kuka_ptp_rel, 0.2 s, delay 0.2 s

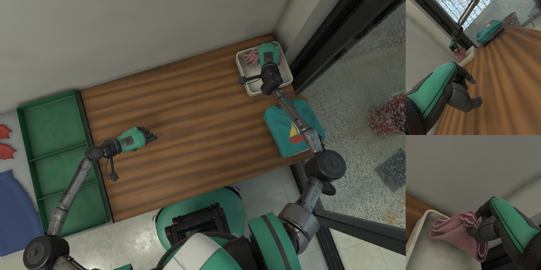R joints 64 59 -65 74 18 -37 57, 691 -482 123, 39 -28 -88, 87 -19 45, 1, tips 15 36 123, 16 59 125, 7 45 63, -10 43 56, -22 42 51. L joints 68 50 -77 92 129 -44 -76, 498 61 94, 9 -40 -91, -5 91 -41, 21, tips 15 -21 125, 15 -72 125, 6 -43 75, -10 -40 66, -22 -39 60. Torso joints 247. Base. Camera 284 -84 1164, 16 -6 -99, -32 -95 0

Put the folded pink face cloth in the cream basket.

R: PTP_REL {A1 -0.97, A2 0.86, A3 0.55, A4 1.39, A5 -0.41, A6 -0.49, A7 1.94}
R: GRIP(0.0)
L: GRIP(21.9)
